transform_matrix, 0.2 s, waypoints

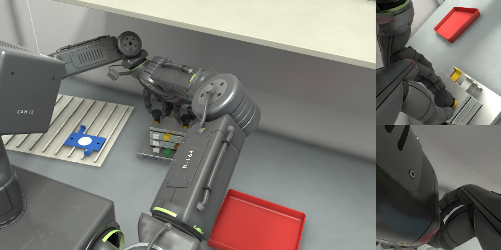R 630 -44 926, 0 0 -100, 85 -52 0, 28, tips 12 19 104, 20 60 105, 5 59 106, -8 34 53, -18 33 49. L 616 39 928, 0 -1 -100, 7 100 -1, 28, tips 12 -19 105, 20 -60 106, 5 -60 105, -9 -34 55, -18 -33 48. Base. Camera -169 -349 1575, 74 27 -62, 38 -92 4
right matrix: 0.523 0.852 0.001 0.630 0.852 -0.523 -0.002 -0.044 -0.001 0.002 -1.000 0.926; gripper: 0.028; thumb: 0.012 0.019 0.104; index: 0.020 0.060 0.105; middle: 0.005 0.059 0.106; ring: -0.008 0.034 0.053; little: -0.018 0.033 0.049
left matrix: -0.998 0.070 0.002 0.616 0.070 0.997 -0.012 0.039 -0.002 -0.012 -1.000 0.928; gripper: 0.028; thumb: 0.012 -0.019 0.105; index: 0.020 -0.060 0.106; middle: 0.005 -0.060 0.105; ring: -0.009 -0.034 0.055; little: -0.018 -0.033 0.048
base: 0.000 0.000 0.000

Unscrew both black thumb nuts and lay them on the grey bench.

right matrix: 0.526 0.850 -0.001 0.629 0.850 -0.526 -0.004 -0.043 -0.004 0.001 -1.000 0.926; middle: 0.005 0.058 0.106; ring: -0.008 0.034 0.055; little: -0.017 0.033 0.050
left matrix: -0.997 0.073 0.003 0.616 0.073 0.997 -0.010 0.039 -0.004 -0.009 -1.000 0.927; thumb: 0.013 -0.019 0.105; little: -0.018 -0.033 0.050
